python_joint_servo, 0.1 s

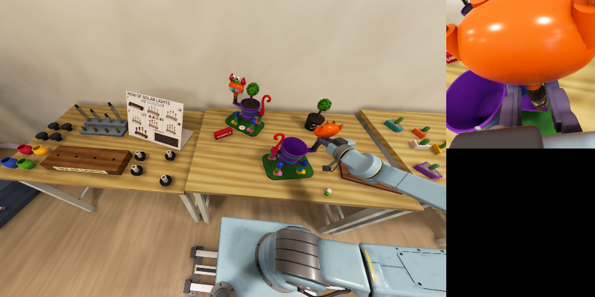R joints 99 63 80 133 -35 -12 -30, 490 -189 217, 89 35 -29, 36 -93 -3, 24. Torso joints 511. Base. Camera 16 193 693, 63 6 -78, 10 -100 0
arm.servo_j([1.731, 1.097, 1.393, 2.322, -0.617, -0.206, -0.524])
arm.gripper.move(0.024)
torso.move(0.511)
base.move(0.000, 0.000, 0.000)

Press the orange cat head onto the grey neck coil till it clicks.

arm.servo_j([1.741, 1.080, 1.402, 2.315, -0.616, -0.151, -0.516])
arm.gripper.move(0.014)
